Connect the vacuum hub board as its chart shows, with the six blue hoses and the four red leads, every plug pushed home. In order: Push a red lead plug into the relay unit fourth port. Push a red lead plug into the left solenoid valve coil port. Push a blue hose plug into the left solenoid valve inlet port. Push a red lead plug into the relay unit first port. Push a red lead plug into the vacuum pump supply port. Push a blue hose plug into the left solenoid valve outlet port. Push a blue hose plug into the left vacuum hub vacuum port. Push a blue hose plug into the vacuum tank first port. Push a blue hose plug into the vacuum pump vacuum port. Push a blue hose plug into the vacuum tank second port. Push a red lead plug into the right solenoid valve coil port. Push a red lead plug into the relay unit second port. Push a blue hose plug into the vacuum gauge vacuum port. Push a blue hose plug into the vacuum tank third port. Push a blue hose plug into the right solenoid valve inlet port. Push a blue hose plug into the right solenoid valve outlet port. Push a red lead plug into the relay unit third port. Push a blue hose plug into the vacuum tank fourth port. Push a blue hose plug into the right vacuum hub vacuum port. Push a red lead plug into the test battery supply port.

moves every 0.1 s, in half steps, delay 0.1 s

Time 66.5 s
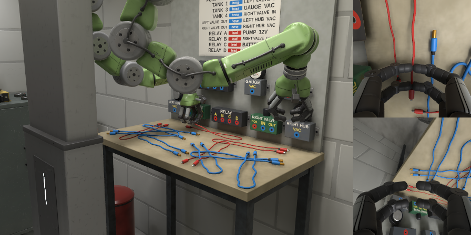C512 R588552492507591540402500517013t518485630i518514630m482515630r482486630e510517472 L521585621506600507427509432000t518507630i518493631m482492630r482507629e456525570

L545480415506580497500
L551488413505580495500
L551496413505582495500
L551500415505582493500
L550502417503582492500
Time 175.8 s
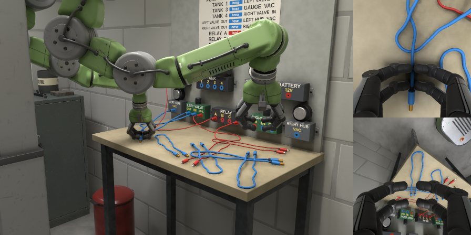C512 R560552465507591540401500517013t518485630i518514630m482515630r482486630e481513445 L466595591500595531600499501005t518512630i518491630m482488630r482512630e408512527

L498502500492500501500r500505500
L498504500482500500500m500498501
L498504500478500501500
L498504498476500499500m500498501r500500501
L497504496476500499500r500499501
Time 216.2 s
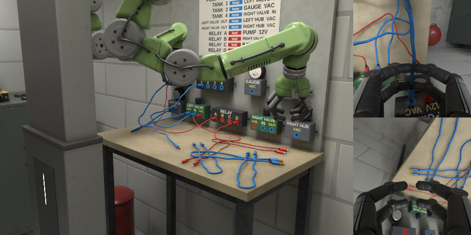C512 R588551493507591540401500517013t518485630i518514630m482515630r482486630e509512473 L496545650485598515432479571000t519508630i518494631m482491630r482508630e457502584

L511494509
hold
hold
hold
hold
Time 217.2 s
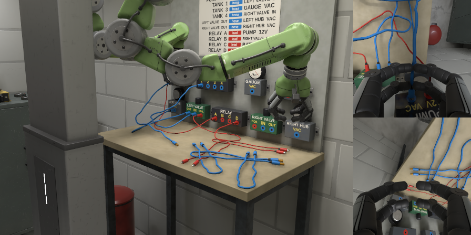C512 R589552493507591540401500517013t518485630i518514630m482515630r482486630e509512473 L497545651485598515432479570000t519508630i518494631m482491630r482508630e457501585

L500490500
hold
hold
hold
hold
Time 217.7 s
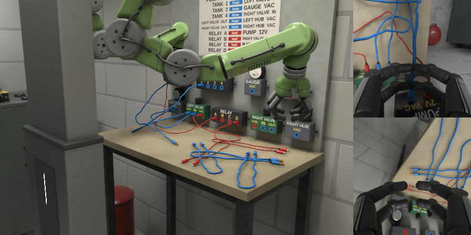C512 R588551493507591540401500517013t518485630i518514630m482515630r482486630e509512473 L497544652485598515432479571000t519508630i518494631m482491631r482508631e457500585

hold
hold
hold
L504498501502500498500
L509502505
L515500508r500477482
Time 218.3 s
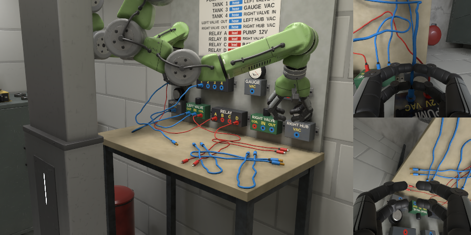C512 R588551493507591540401500517013t518485630i518514630m482515630r482486630e509512473 L497544652485598515432479571000t519508630i518494631m482491631r482508631e457500585

L520498513
L525496519
L529494520
L533494522
L533490520
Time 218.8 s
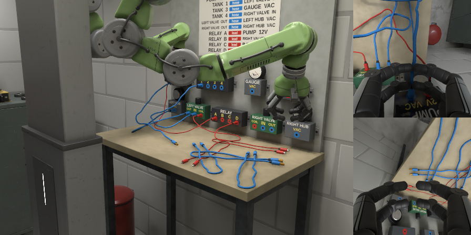C512 R588551492507591540401500517013t518485630i518514630m482515630r482486630e509512473 L498545653485598515432479571000t519508630i518494631m482491631r482508631e460499587

L524492517
L515494510
L506496503
L500498498
L499498496
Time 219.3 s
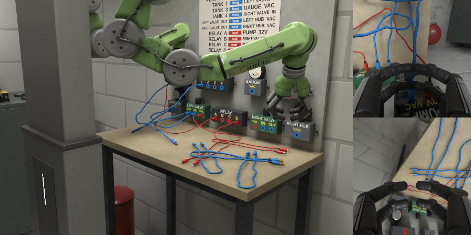C512 R588551493507591540401500517013t518485630i518514630m482515630r482486630e510512473 L498545653485598515432479570000t519508630i518494631m482491631r482508631e459500587

hold
hold
hold
Lt500489492i500518486m500518487r500483487
L500496498t500499497i500504495m500505495r500496495
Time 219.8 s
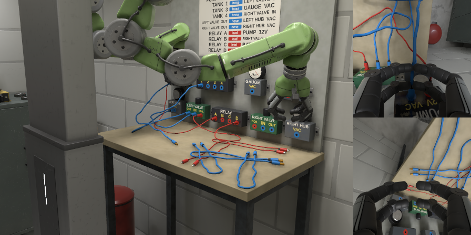C512 R589551493507591540401500517013t518485630i518514630m482515630r482486630e509512473 L498545653486598515432479570000t519508630i518494631m482491631r482508631e458501586

L497490494t500506500i500493499m500495499r500506499
L490472487t500506501i500491500m500494500r500507500
L482456472500502500500t500505501i500492500m500494500r500506500
L470462439498514498500i500496501m500497501r500503501
L464480410496528499500i500499500
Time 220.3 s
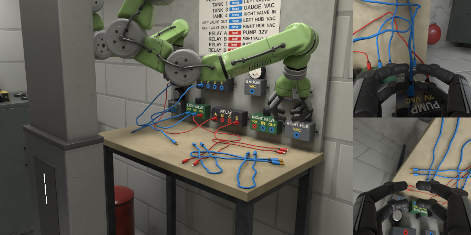C512 R589552493507591540401500517013t518485630i518514630m482515630r482486630e509512473 L497540650486598516432479571013t519515631i518486631m482486630r482514630e457499584

L478506392492546497500
L499526385490560497500t500499500e455530431
L511540384488568498500e459530433
L515542385486570498500e462528439
Re502500500 L515544385486572500500e465532448
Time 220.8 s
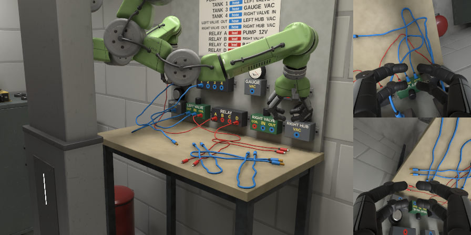C512 R588551493507591540401500517013t518485630i518514630m482515630r482486630e509512473 L495542624496599514467485593014t519515631i518485631m482485631r482515631e445506566

L515544387486572500500
L508552396488574502500
L504560409490576501500
L498572426492576503500
L494576442492576503500
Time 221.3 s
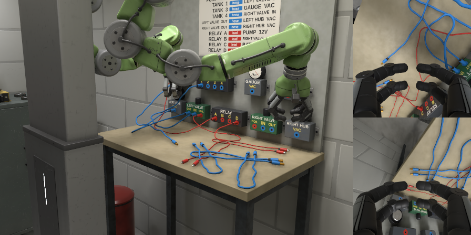C512 R589552493507591540401500517013t518485630i518514630m482515630r482486630e509512473 L500554597502600506530494595014t519515631i518485631m482485631r482515631e437515554

L491582451494576503500
L492582455496576503500
L490582455498574502500
L492580457498570500500
L493572465498554500500
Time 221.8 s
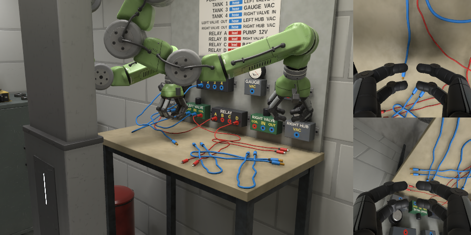C512 R589552493507591540401500517013t518485630i518514630m482515630r482486630e509512473 L499575584500600501583499556014t519515631i518485631m482485631r482515631e431526549

L495556476498536500500
L496532488500518500500
L497512496
hold
hold
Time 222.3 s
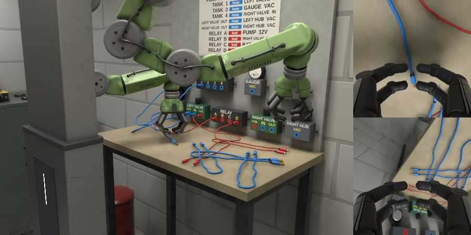C512 R589552493507591540401500517013t518485630i518514630m482515630r482486630e509512473 L498587578500600500596500529014t519515631i518485631m482485631r482515631e428531547

L496506501504490501500t500501500i500499500e498490498
L494516501508480503500
L494526501513474504500
L494532499515474504500
L496530499510482503500
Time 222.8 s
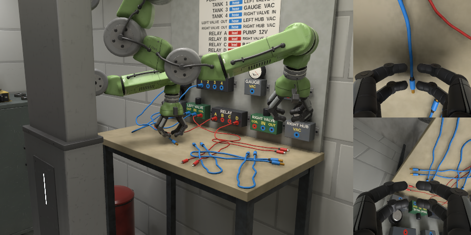C512 R589552493507591540401500517013t518485630i518514630m482515630r482486630e509511473 L497591579497600506591501542015t519516631i518484631m482485631r482515631e428530547

L496524501
L496514501500498500500
hold
L498500498
hold
Lt500497500i500503500m500503500r500497500
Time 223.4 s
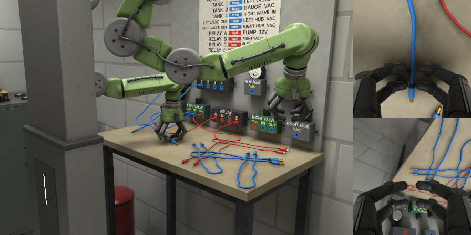C512 R589552493507591540401500517013t518485630i518514630m482515630r482486630e509511473 L497596579495600509588500548016t519516631i518484631m482485631r482515631e428531546

L498500500t500495500i500505500m500505500r500495500
L500502498i500505500m500505500r500495500
Lt500496500i500505500m500505500r500495500
Lt500497500i500505500m500500499r500501500
Lt500496500i500505500m500499499
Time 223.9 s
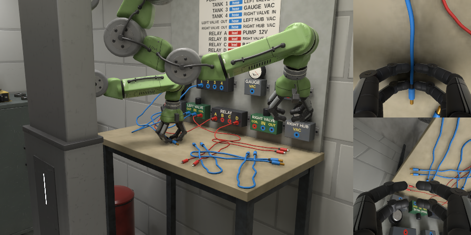C512 R589552493507591540401500517013t518485630i518514630m482515630r482486630e509511473 L498596578495600509588500548005t519510631i518490631m482489631r482511631e428531546

Lt500496499i500506499
Lt500495499i500506499
Lt500497497i500506496m500505498r500495497
Lt500490492i500515489m500514492r500485491
Lt500485488i500523482m500521486r500478485
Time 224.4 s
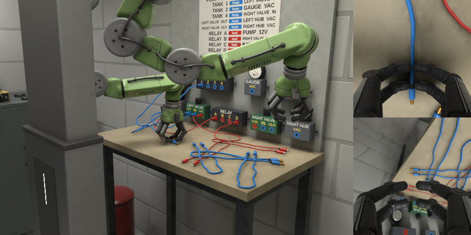C512 R589552493507591540401500517013t518485630i518514630m482515630r482486630e509511473 L498596578495600509588500548001t519509632i518492632m482490630r482511630e428531546

Lr500480487
Lt500489493i500517489m500514492r500486492
L498494500t500492495i500513492m500510495r500491495
L498472500
L498446500500496500500i500513492
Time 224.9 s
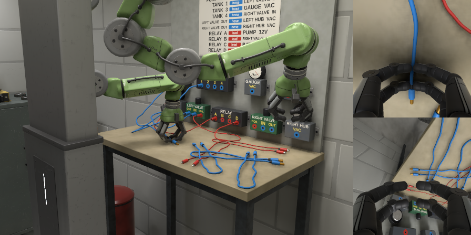C512 R589552493507591540401500517013t518485630i518514630m482515630r482486630e509511473 L497595579495600509588500548000t519508630i518492631m482490630r482509629e428531546

L497430506500474498500
L498426514497448494500t500490494i500515491m500513493r500488493
L499430520497430492500t500489493i500518489m500515491r500485491
L501438524499422492500t500487491i500520486m500517489r500483489
L504440528501420492500t500486490i500522484m500519487r500481487
